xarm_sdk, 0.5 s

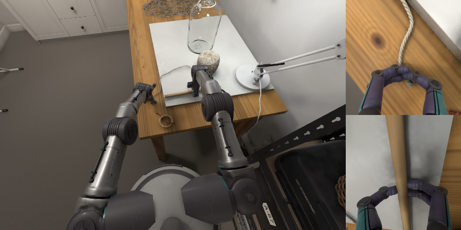R 494 -212 775, 14 0 -99, -99 -2 -14, 11, tips 0 -12 83, 8 10 84, -8 10 84. L 504 13 750, 34 -12 -93, -69 -71 -16, 0, tips 0 4 84, 8 3 84, -8 -5 84. Camera 44 -13 1413, 47 -9 -88, -19 -98 0
right.set_servo_cartesian([494.2, -211.5, 774.6, -171.8, -0.3, -88.9])
right.set_gripper_position(110)
right.move_thumb(0.0, -12.3, 83.3)
right.move_index(7.6, 9.8, 84.3)
right.move_middle(-7.6, 9.7, 84.0)
left.set_servo_cartesian([504.4, 12.6, 750.0, -170.4, -18.5, -47.4])
left.set_gripper_position(0)
left.move_thumb(0.0, 3.9, 84.0)
left.move_index(7.6, 3.0, 83.8)
left.move_middle(-7.6, -4.6, 83.9)

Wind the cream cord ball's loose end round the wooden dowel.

right.set_servo_cartesian([493.9, -210.6, 810.8, -171.9, -0.3, -88.8])
right.set_gripper_position(0)
right.move_thumb(0.0, -3.1, 77.5)
right.move_index(7.6, 1.4, 79.6)
right.move_middle(-7.6, 0.9, 79.3)
left.set_servo_cartesian([503.8, 12.4, 747.3, -170.5, -18.5, -47.3])
left.move_thumb(0.0, -0.1, 81.1)
left.move_index(7.6, 4.4, 83.0)
left.move_middle(-7.6, 0.7, 82.7)
